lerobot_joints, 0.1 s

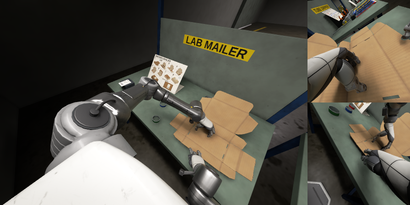R joints 25 27 -82 127 1 -91 70, 353 1 882, -13 -6 -99, 91 39 -14, 31, tips 30 105 101, 29 155 105, 6 150 126, -19 156 105. L joints 59 38 -85 89 78 -31 -16, 627 50 869, 2 -1 -100, -26 97 -1, 72, tips 12 -8 134, 25 -96 135, 4 -97 136, -12 -97 131. Torso joints 865. Base. Camera 107 55 1566, 51 48 -71, 69 -73 0
{"right_j1.pos": 25.4, "right_j2.pos": 27.2, "right_j3.pos": -81.9, "right_j4.pos": 127.1, "right_j5.pos": 1.2, "right_j6.pos": -90.9, "right_j7.pos": 69.7, "right_grip.pos": 30, "right_thumb_x.pos": 30.5, "right_thumb_y.pos": 104.7, "right_thumb_z.pos": 101.0, "right_index_x.pos": 28.5, "right_index_y.pos": 155.1, "right_index_z.pos": 104.7, "right_middle_x.pos": 6.2, "right_middle_y.pos": 149.6, "right_middle_z.pos": 125.5, "right_ring_x.pos": -18.9, "right_ring_y.pos": 156.0, "right_ring_z.pos": 105.1, "left_j1.pos": 59.3, "left_j2.pos": 38.1, "left_j3.pos": -84.7, "left_j4.pos": 88.5, "left_j5.pos": 77.7, "left_j6.pos": -30.6, "left_j7.pos": -15.8, "left_grip.pos": 70, "left_thumb_x.pos": 11.5, "left_thumb_y.pos": -7.9, "left_thumb_z.pos": 134.4, "left_index_x.pos": 24.7, "left_index_y.pos": -95.7, "left_index_z.pos": 135.3, "left_middle_x.pos": 4.2, "left_middle_y.pos": -97.1, "left_middle_z.pos": 135.9, "left_ring_x.pos": -11.7, "left_ring_y.pos": -97.2, "left_ring_z.pos": 130.8, "t1.pos": 865.4, "forward.pos": 0.0, "left.pos": 0.0, "turn_left.pos": 0.0}

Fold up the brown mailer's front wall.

{"right_j1.pos": 27.3, "right_j2.pos": 28.3, "right_j3.pos": -79.7, "right_j4.pos": 127.4, "right_j5.pos": 2.6, "right_j6.pos": -89.7, "right_j7.pos": 68.5, "right_grip.pos": 42, "right_thumb_x.pos": 30.7, "right_thumb_y.pos": 104.9, "right_thumb_z.pos": 101.2, "right_index_x.pos": 28.5, "right_index_y.pos": 155.2, "right_index_z.pos": 104.6, "right_middle_x.pos": -2.8, "right_middle_y.pos": 174.6, "right_middle_z.pos": 97.5, "right_ring_x.pos": -18.9, "right_ring_y.pos": 156.0, "right_ring_z.pos": 105.0, "left_j1.pos": 58.4, "left_j2.pos": 37.2, "left_j3.pos": -85.1, "left_j4.pos": 86.9, "left_j5.pos": 79.6, "left_j6.pos": -30.3, "left_j7.pos": -17.9, "left_grip.pos": 74, "left_thumb_x.pos": 11.3, "left_thumb_y.pos": -6.2, "left_thumb_z.pos": 134.7, "left_index_x.pos": 24.7, "left_index_y.pos": -96.3, "left_index_z.pos": 135.3, "left_middle_x.pos": 6.1, "left_middle_y.pos": -102.4, "left_middle_z.pos": 136.9, "left_ring_x.pos": -11.7, "left_ring_y.pos": -97.0, "left_ring_z.pos": 130.8, "t1.pos": 864.4, "forward.pos": 0.0, "left.pos": 0.0, "turn_left.pos": 0.0}
